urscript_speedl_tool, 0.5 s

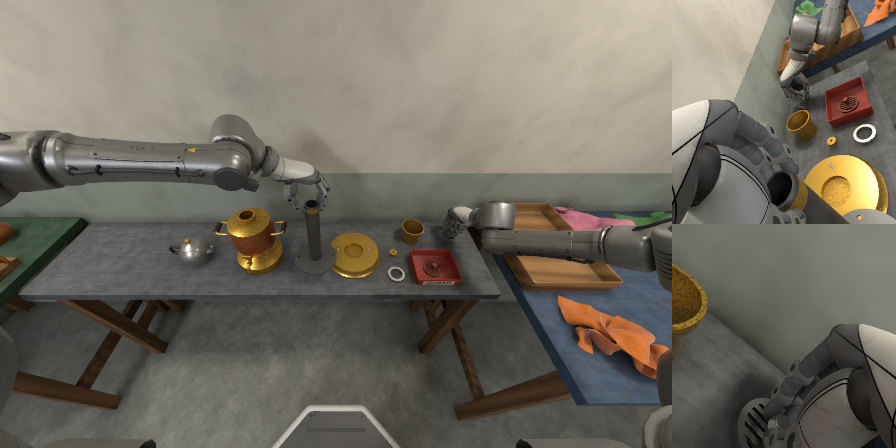R 421 653 587, 0 100 6, -10 -6 99, 7, tips 16 37 134, 25 59 135, 6 61 135, -11 55 131. L -68 402 447, 9 100 3, -92 10 -37, 29, tips 16 -33 132, 28 -76 134, 5 -79 134, -12 -85 131. Base. Head 0 46. Camera 684, 0 72 69, 100 0 0

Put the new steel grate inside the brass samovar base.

speedl(in_tool([0.083, -0.002, -0.154, 0.00, 0.01, -0.13]), a=5) # right
rq_move(255) # right
set_thumb([0.001, 0.008, -0.001]) # right
set_index([-0.002, -0.006, -0.001]) # right
set_middle([0.000, -0.002, 0.000]) # right
set_ring([0.000, -0.004, 0.000]) # right
speedl(in_tool([0.000, 0.000, 0.000, 0.00, 0.00, 0.00]), a=5) # left
rq_move(220) # left
set_thumb([0.000, 0.000, 0.000]) # left
set_index([0.000, 0.000, 0.000]) # left
set_middle([0.000, 0.000, 0.000]) # left
set_ring([0.000, 0.000, 0.000]) # left
set_base([0.000, 0.000, 0.000])
set_head([0.00, 0.00])
